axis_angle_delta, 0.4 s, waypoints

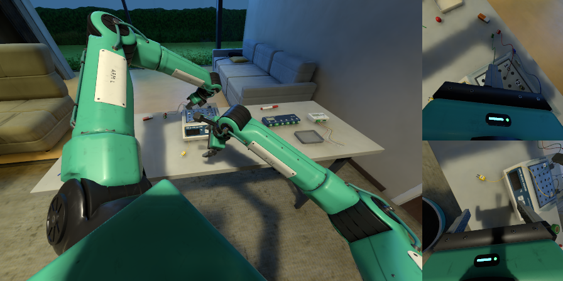R 417 361 123, 6 61 -79, 71 53 47, 110. L 542 622 132, -22 67 -71, 97 21 -11, 0. Camera 116 60 513, 54 50 -67, 68 -74 0

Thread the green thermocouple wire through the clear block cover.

right position: 0.0 0.0 0.0
left position: 0.0 0.0 0.0; rotation: -0.39 0.90 -0.22 0.2
